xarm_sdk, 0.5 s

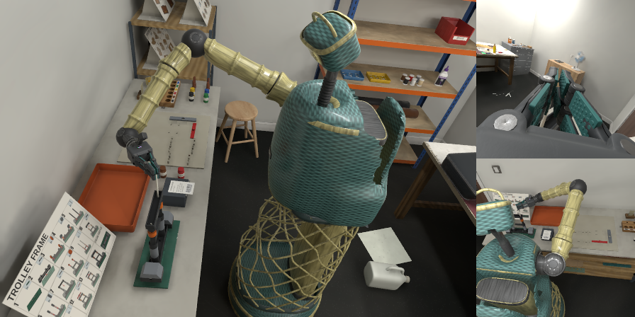R 631 190 390, -62 78 0, 78 62 0, 6. Base. Camera 399 1040 1223, -5 -75 -65, -99 -2 10
arm.set_servo_cartesian([630.5, 190.0, 390.1, 93.0, -89.9, -144.7])
arm.set_gripper_position(42)
base.move(0.0, 0.0, 0.0)

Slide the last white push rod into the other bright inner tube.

arm.set_servo_cartesian([630.7, 190.3, 325.6, 141.4, -90.0, -193.6])
arm.set_gripper_position(0)
